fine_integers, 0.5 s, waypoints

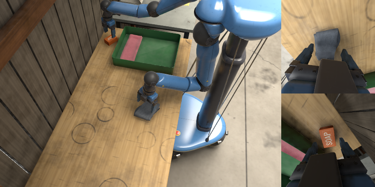R 691 -232 80, 0 0 -100, 83 -56 0, 74. L 315 325 81, 9 5 -99, 85 -52 5, 94. Base. Camera 185 1074 1222, 12 -58 -81, -98 -21 0
69098,-23184,8022,-27755,-14653,14,7397,31451,32488,8072,27330,15355,1621,9400,0,0,0

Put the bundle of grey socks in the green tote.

69069,-23183,6221,-27750,-14651,29,7397,31004,32152,5992,26888,16149,769,9400,-2,0,1
